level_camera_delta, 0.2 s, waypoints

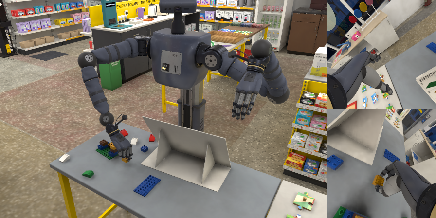R -211 865 1161, 0 100 0, 75 0 -66, 15, tips 15 25 124, 16 66 126, 6 43 68, -9 40 60, -21 40 55. L 275 464 907, 0 100 0, 56 0 83, 96, tips 15 12 123, 21 -106 124, 4 -106 125, -13 -107 122, -28 -104 102. Base. Camera 907, -1 45 89, 100 2 0

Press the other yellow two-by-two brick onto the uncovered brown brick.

R500485501500500500485t502520495i503480494m500500498r500500498l500500499 L500500500 B500500500
